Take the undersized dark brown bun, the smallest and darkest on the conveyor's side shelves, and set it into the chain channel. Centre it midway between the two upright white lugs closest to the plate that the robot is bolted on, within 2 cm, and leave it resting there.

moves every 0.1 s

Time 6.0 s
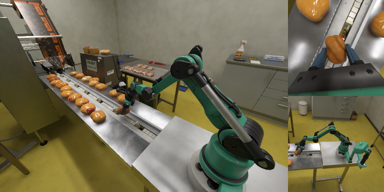C531 R468601375458590514510490599044

R500524498
R500519500
R500514500
R500508500
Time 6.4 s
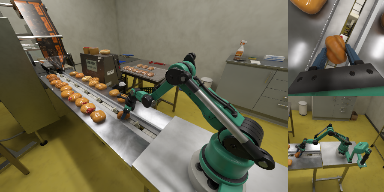C531 R468609375458590513510490599044

hold
hold
R500500500
R500500500500500500521
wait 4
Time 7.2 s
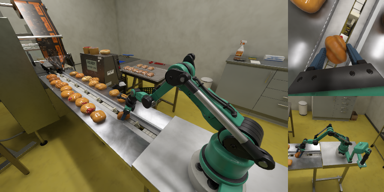C531 R468609375458590513510490599061

hold
R501499500
R504492499
R508483498500500500504
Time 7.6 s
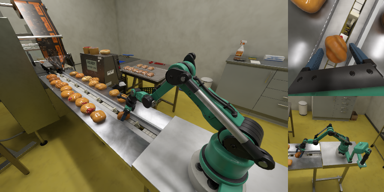C531 R469608375458590513510490599065

R512472496
R515465495500500500505
R515463495
R514466496
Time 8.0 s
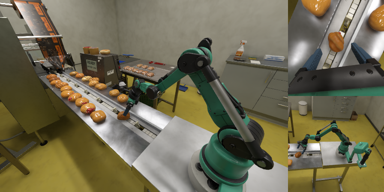C531 R474595373458590513510490599074

R510474497
R507482498
R503492499
hold
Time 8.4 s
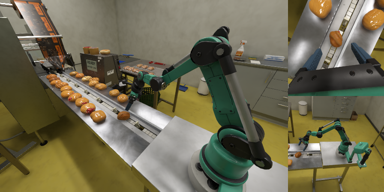C531 R477586372458590513510490599074

hold
hold
R500500500
hold
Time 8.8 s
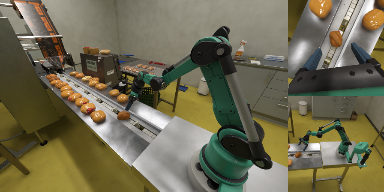C531 R477587372458590513510490599074

hold
hold
hold
hold
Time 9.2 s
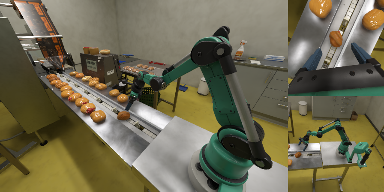C531 R477587372458590513510490599074

done
